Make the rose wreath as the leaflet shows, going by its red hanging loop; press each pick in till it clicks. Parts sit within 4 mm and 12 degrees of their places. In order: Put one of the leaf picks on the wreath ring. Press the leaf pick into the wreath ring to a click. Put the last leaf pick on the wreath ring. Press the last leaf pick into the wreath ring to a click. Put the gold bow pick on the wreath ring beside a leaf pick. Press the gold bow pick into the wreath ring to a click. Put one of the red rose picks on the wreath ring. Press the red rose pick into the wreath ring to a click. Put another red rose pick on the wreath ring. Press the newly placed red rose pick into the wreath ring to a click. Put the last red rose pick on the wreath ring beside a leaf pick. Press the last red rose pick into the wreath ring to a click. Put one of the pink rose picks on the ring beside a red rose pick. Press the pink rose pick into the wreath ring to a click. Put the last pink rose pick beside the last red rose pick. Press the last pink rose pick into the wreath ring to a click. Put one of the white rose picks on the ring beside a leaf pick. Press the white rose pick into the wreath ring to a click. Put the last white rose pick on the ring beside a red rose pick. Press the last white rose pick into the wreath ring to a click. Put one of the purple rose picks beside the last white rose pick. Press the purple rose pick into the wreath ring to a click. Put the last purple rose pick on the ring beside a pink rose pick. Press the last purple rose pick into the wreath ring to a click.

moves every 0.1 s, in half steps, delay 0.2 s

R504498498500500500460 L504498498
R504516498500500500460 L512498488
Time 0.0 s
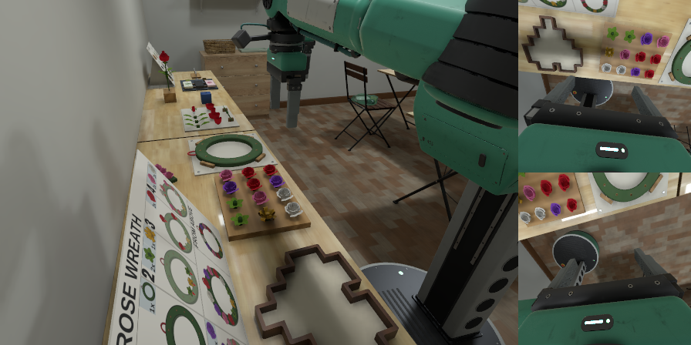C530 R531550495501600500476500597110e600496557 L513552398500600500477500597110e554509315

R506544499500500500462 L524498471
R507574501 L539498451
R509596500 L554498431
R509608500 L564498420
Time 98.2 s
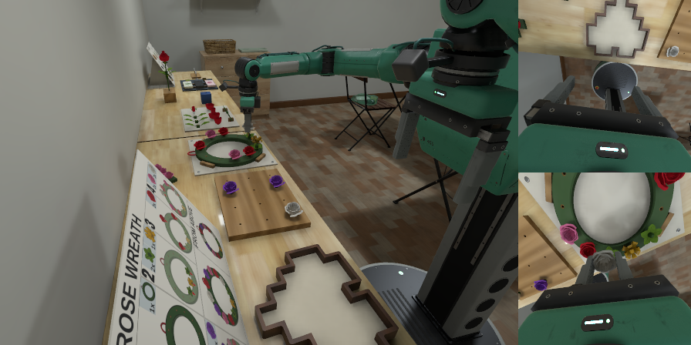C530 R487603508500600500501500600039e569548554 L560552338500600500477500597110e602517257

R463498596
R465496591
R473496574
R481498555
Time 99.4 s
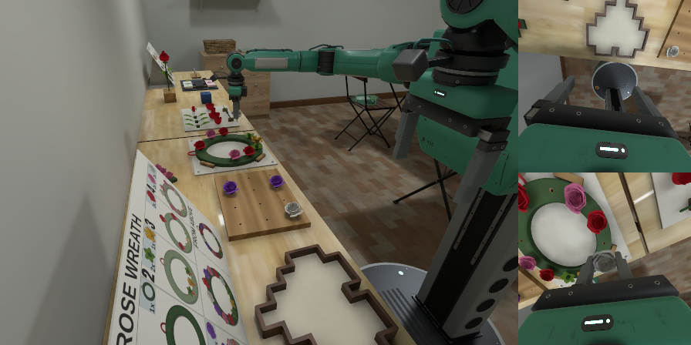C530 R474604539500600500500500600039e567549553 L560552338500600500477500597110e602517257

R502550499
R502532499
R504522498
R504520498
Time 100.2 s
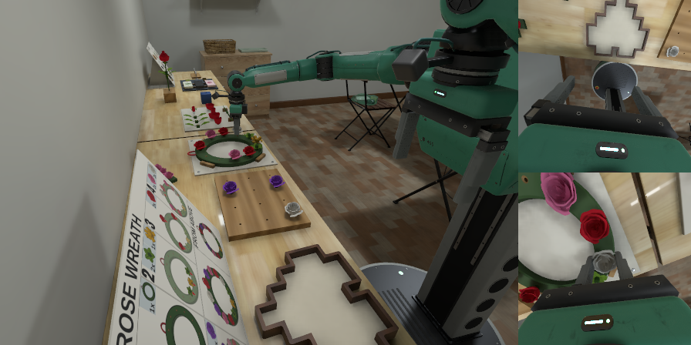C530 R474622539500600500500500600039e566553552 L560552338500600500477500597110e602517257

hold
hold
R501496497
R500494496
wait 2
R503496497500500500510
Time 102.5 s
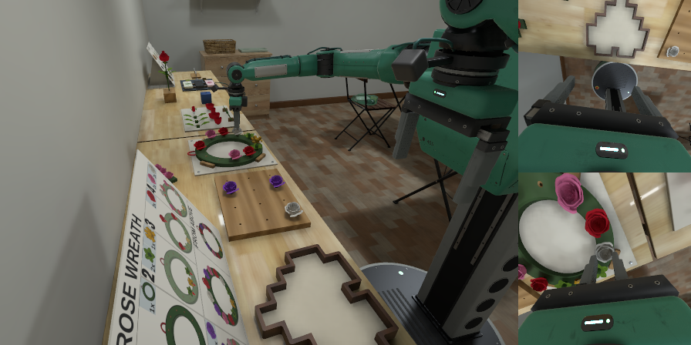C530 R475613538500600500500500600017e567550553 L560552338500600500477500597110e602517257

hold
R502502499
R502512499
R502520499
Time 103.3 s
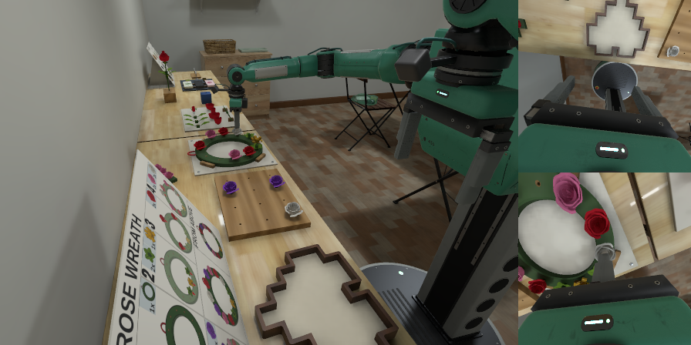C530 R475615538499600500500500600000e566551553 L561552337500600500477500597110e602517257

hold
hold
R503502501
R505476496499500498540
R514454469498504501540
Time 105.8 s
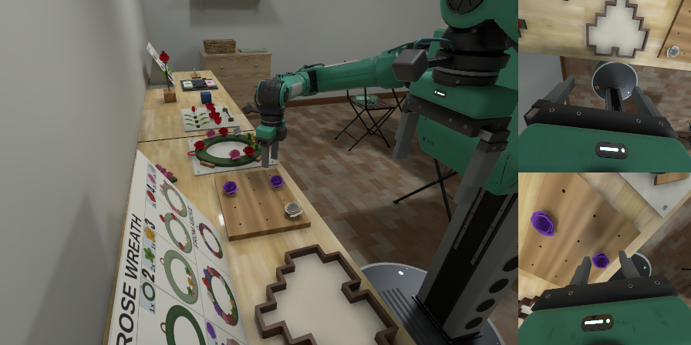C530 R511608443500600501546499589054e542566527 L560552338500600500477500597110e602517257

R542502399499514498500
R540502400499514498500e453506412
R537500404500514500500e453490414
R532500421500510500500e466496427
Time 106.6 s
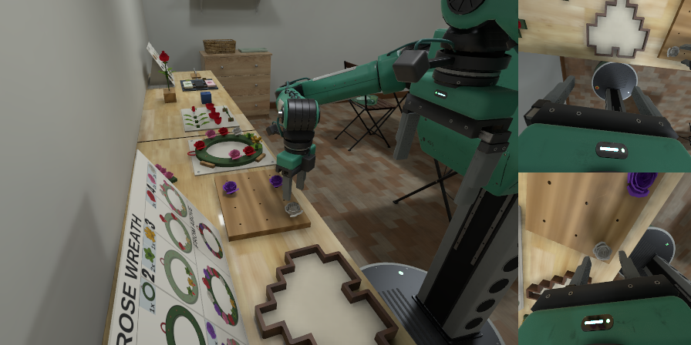C530 R525609406500600500561500579054e527571497 L560552337500600500477500597110e602517257

hold
hold
hold
R502498504
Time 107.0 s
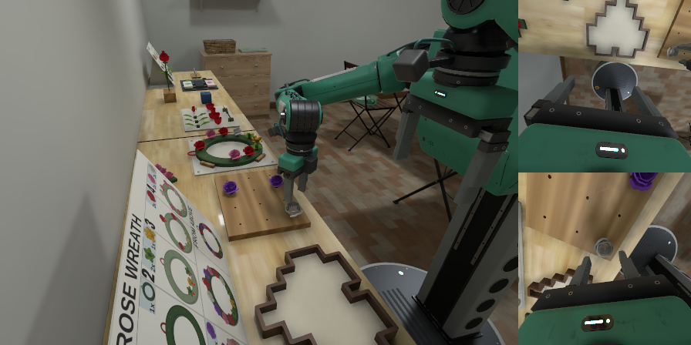C530 R525609406500600500561500579054e527571497 L560552338500600500477500597110e602517257

R501500506
hold
hold
hold
R500524500
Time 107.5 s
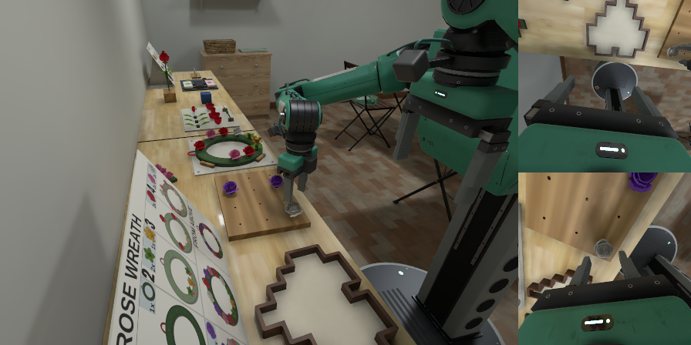C530 R525609406500600500561500579054e527571498 L560552338500600500477500597110e602517257

R500550500
R500558500
R501552502
R501536502
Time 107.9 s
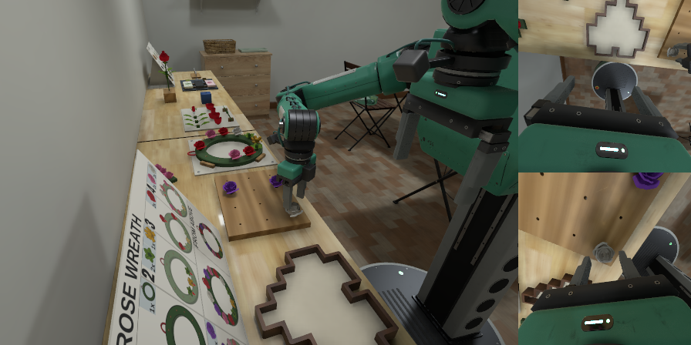C530 R524618406500600500561500579054e529575498 L560552338500600500477500597110e602517257

R501520502
R502508499
hold
hold
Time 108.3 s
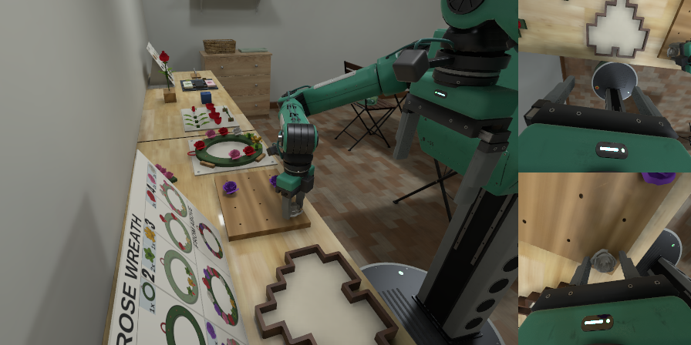C530 R524624406500600500561500579054e530578499 L560552338500600500477500597110e602517257

R501498502500500500481
hold
hold
hold
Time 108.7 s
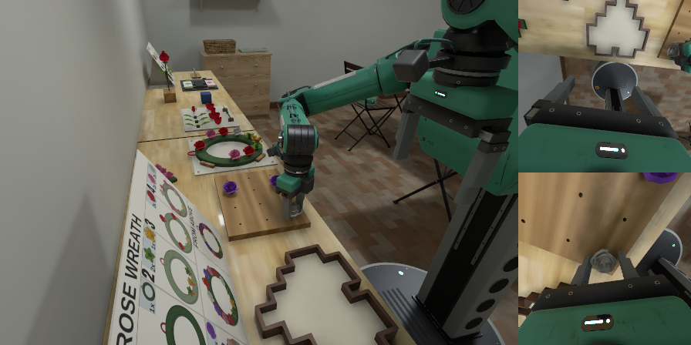C530 R524624406500600500561500579040e530578499 L560552338500600500477500597110e602517257

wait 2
R503472501
R501444502
R492420512e484460503
R479416527e481436522
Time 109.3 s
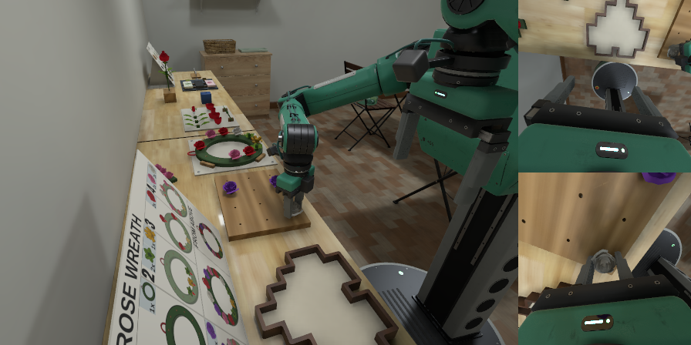C530 R525620406500600500561500579039e529576498 L560552338500600500477500597110e602517257

R460430547e489426543
R442454566e505444555
R434476577e520470561
R430490578e524478562
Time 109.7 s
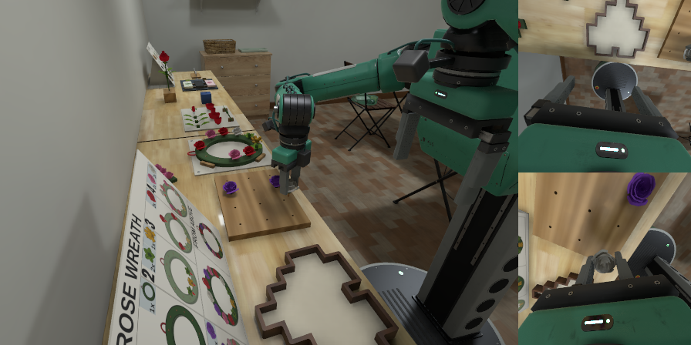C530 R518605413500600500561500579039e528563507 L560552338500600500477500597110e602517257

R430498578e524484553
R430498581501498502500
R431498580
R430498578
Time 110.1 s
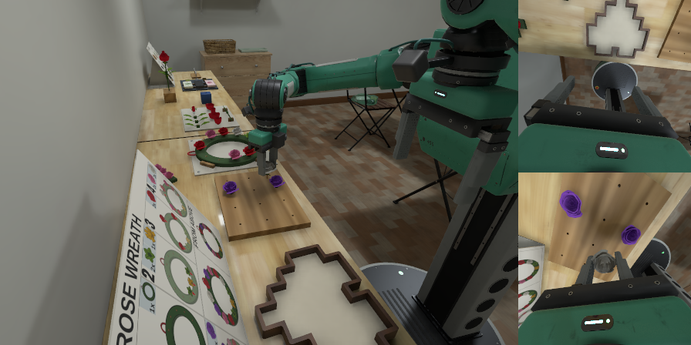C530 R503603430500600500561500579039e533559519 L560552338500600500477500597110e602517257

R430498578
R432498578
R431498580
R430498578501498502500e506486513
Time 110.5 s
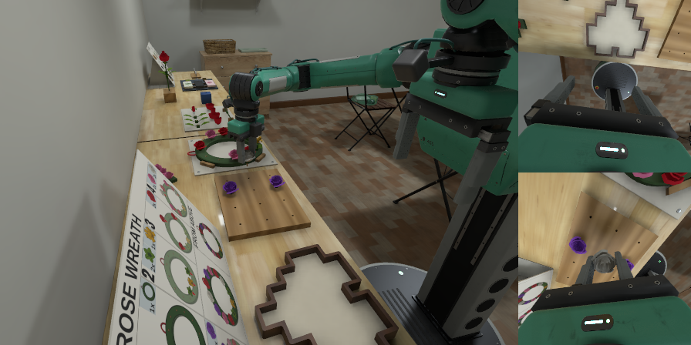C530 R487603447500600500560500580039e538556526 L560552338500600500477500597110e602517257

R432498578e502484508
R432496578
R432496578
R430498578
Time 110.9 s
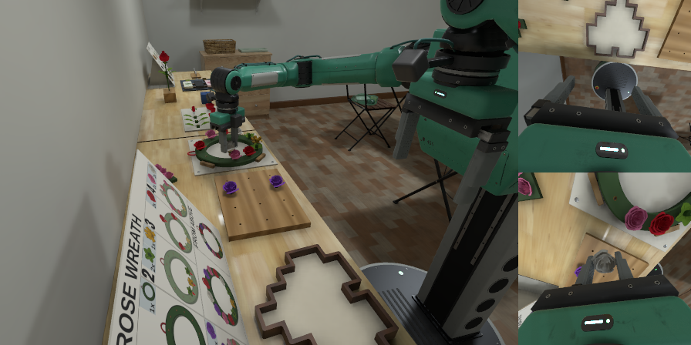C530 R472603464500600500559500580039e539554529 L560552338500600500477500597110e602517257

R432498578500498500500
R435498574
R448498559
R462498542
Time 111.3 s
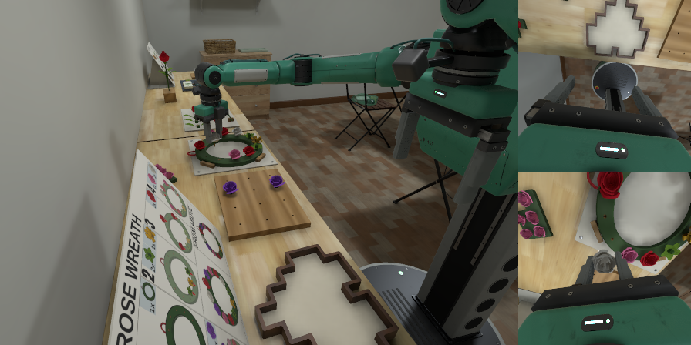C530 R457603482501600499559500581039e537553527 L560552338500600500477500597110e602517257

R481496520
R495496504
hold
hold
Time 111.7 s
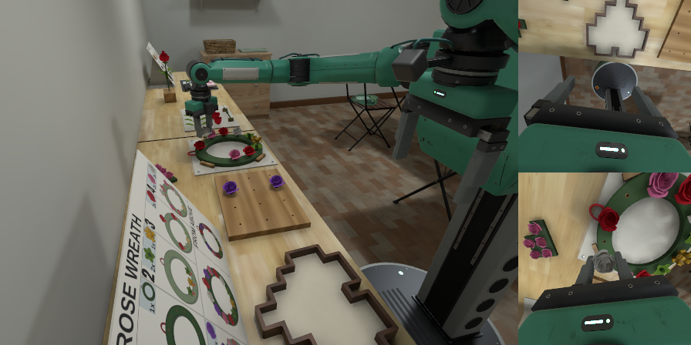C530 R449603489500600500559500581039e536552525 L560552338500600500477500597110e602517257

hold
hold
R503498497
hold
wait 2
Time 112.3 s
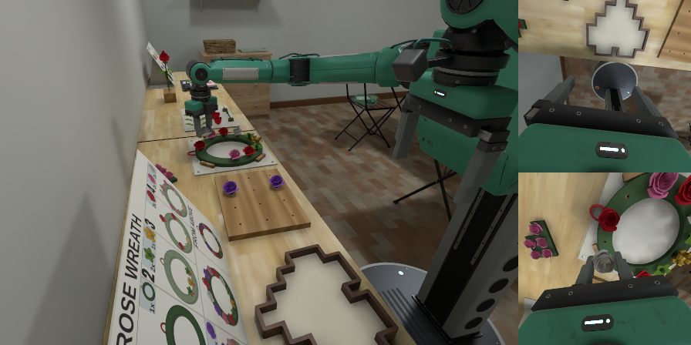C530 R449603489500600500559500581039e536552525 L560552338500600500477500597110e602517257

R501532502e497504495
R499564503e498518490
R501566502
R502550499501500502500
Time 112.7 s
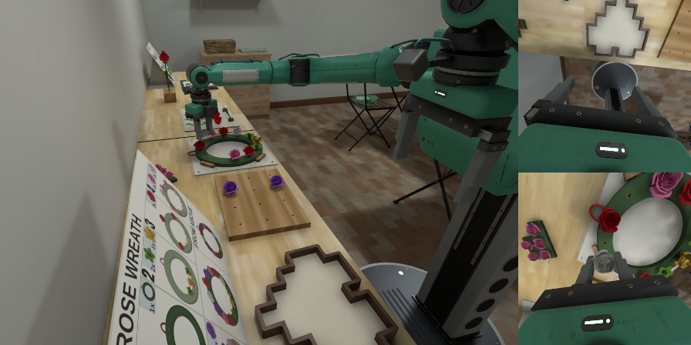C530 R449608489500600500559500581039e536552525 L560552338500600500477500597110e602517257

R502534499
R502524499
R503520501
R502518499
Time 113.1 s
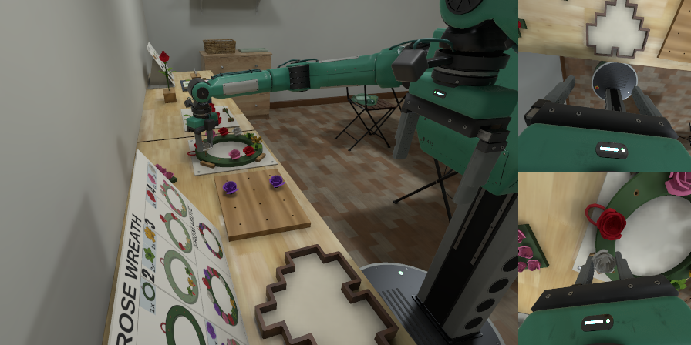C530 R449619489500600500559500581039e536557524 L560552338500600500477500597110e602517257

R502510499
hold
hold
hold
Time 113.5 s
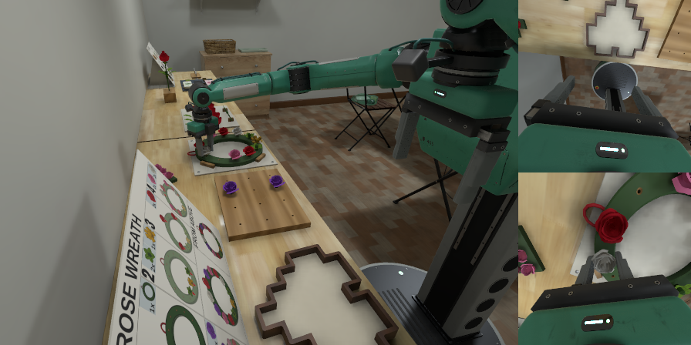C530 R449622490500600500559500581039e536559523 L560552338500600500477500597110e602517257

R502498499500500500510
R502498499500500500509
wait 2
R502480499
R502450499
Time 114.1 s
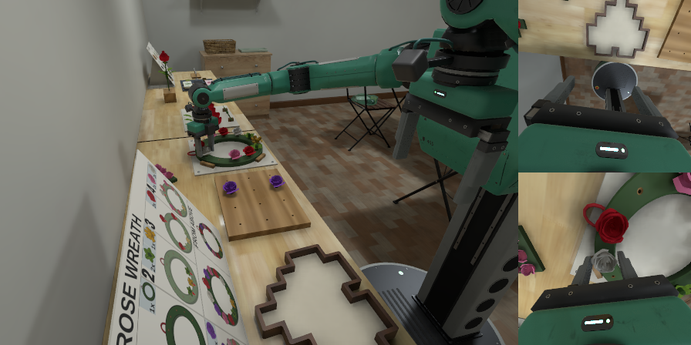C530 R449622489500600500559500581048e536559523 L560552338500600500477500597110e602517257

R504444498
R504464500
R503486501
R503494501
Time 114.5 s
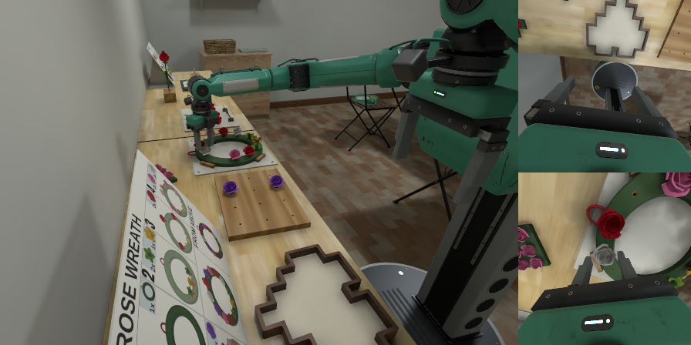C530 R449614489500600500559500581048e536556524 L560552338500600500477500597110e602517257

hold
hold
R502496499500500500460
R502498499500500500460
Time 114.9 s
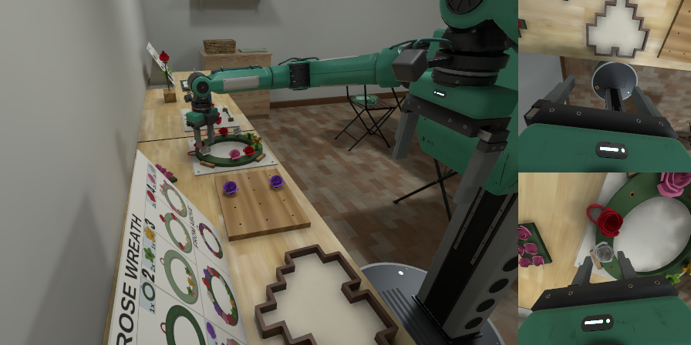C530 R449613490500600500559500581048e536556525 L560552338500600500477500597110e602517257

R502498499500500500463
hold
hold
hold
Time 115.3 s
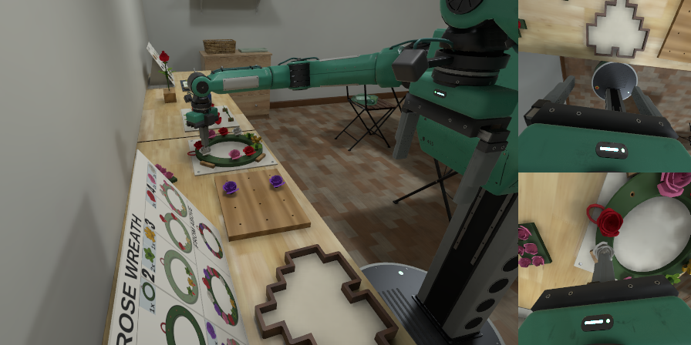C530 R449613490500600500559500581000e536556524 L560552338500600500477500597110e602517257

R502502499
R502512499
R502520499
R502524499
R503530501
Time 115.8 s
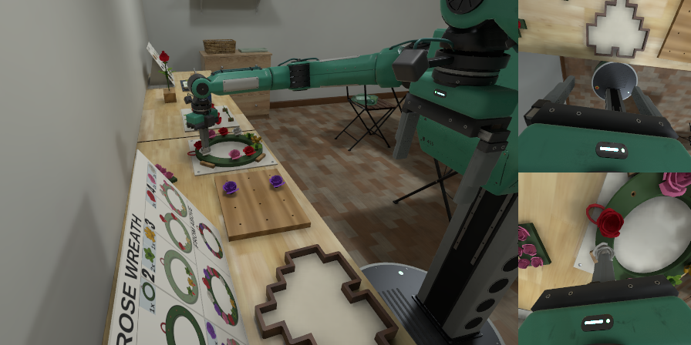C530 R449614489500600500559500581000e536556524 L560552338500600500477500597110e602517257

R503530501
hold
hold
hold
R503500501499496498500
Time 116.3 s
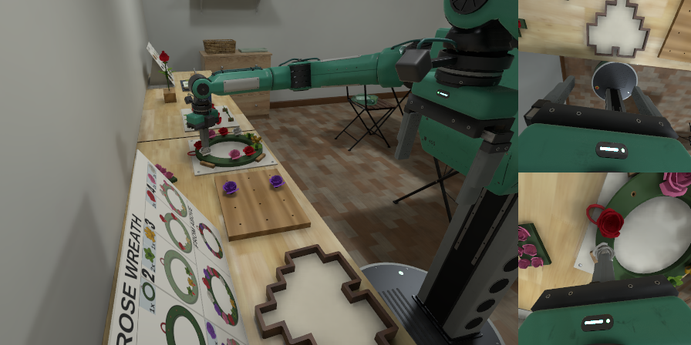C530 R449615489499600500559500581000e536557524 L561552337500600500477500597110e602517257

R506474495499492498540e497484503
R519454465500484500540
R539448431501476502540
R551468410501474502525
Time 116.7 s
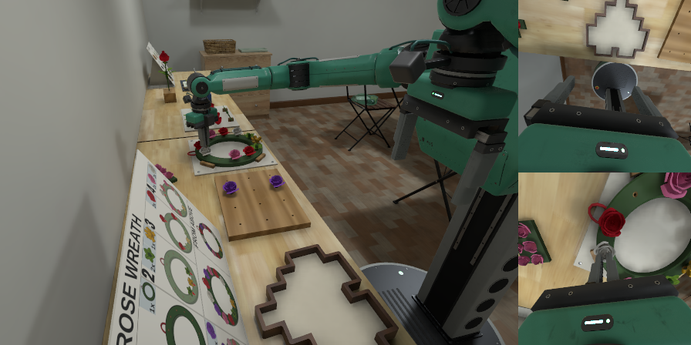C530 R450611487500600500553500585029e536554525 L560552338501600500477500597110e602517257

R551490401500474500500
R550504398499474498500e487510477
R552508399499472498500e484506474
R554506398500472500500
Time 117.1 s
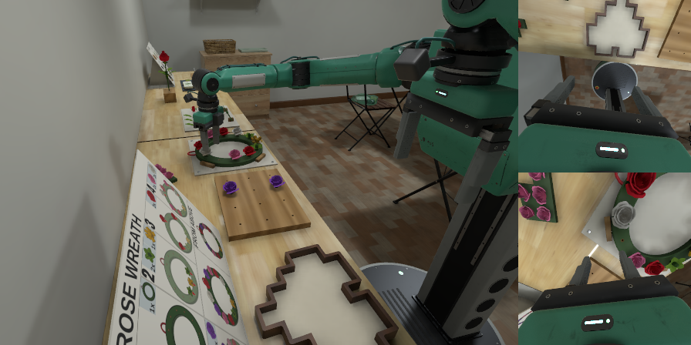C530 R461607466500600500536500593054e535555523 L560552338500600500477500597110e602517257

R554504398500474500500
R554504398499474498500
R552506403499474498500
R542504419500478500500
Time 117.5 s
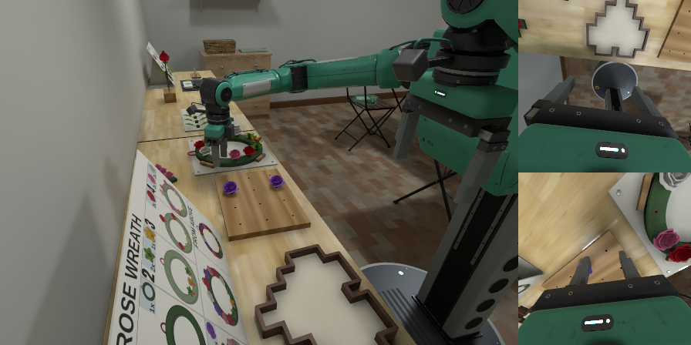C530 R472609444500600500516500599054e531558516 L560552338500600500477500597110e602517257

R530502442500482500500e486504469
R517500470e492500482
R507498490e497498493
hold
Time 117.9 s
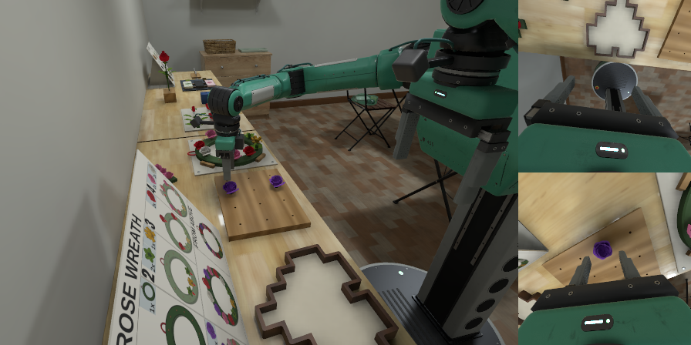C530 R479610431500600501503499600054e529559511 L560552338500600500477500597110e602517257

hold
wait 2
R501498502
R502498504
hold
